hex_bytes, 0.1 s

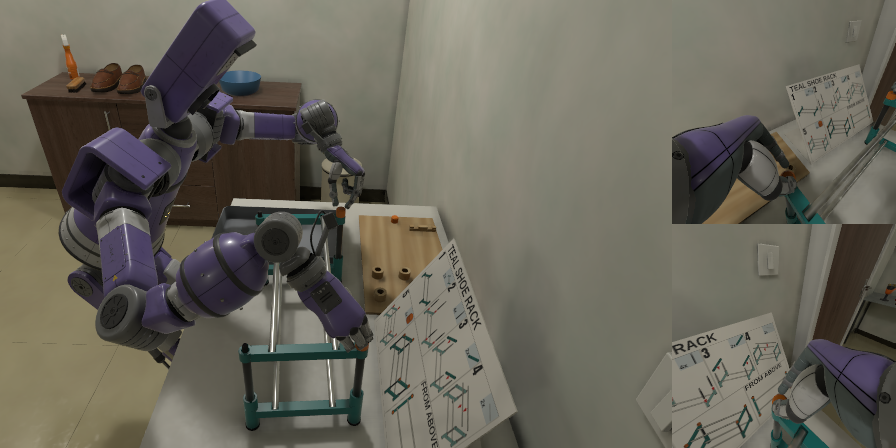R 70 577 537, 39 88 26, 49 4 -87, 3, tips 15 33 124, 16 58 126, 6 43 74, -10 40 66. L 41 577 960, -14 88 -45, -96 -2 27, 6, tips 15 -32 124, 16 -61 125, 6 -43 74, -10 -40 66. Base. Camera 830, 2 56 83, 100 -4 0

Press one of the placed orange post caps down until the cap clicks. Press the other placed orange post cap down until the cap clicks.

800800800800800800FEA80180E8008057EA8018008008008008008007FC800807800800800FFF8057F0800803814801800800800800800800800800800
